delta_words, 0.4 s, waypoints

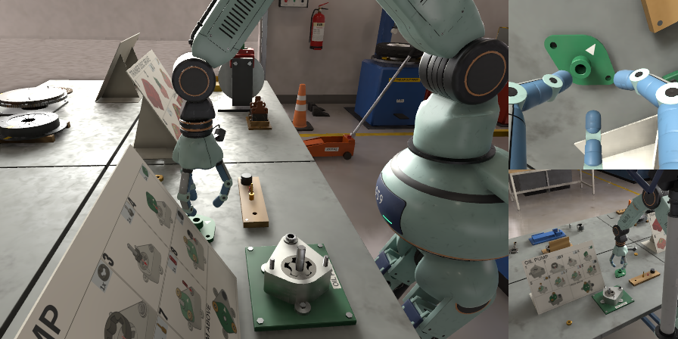R -101 379 610, 0 100 0, 61 0 -80, 48, tips 0 -32 147, 28 16 147, -28 16 147. Base. Camera 456, 1 45 90, 100 -2 0

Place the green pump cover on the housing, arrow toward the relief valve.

R left 13 down 31 away 11 cw 3t500500500i500500500m500500500 B500500500
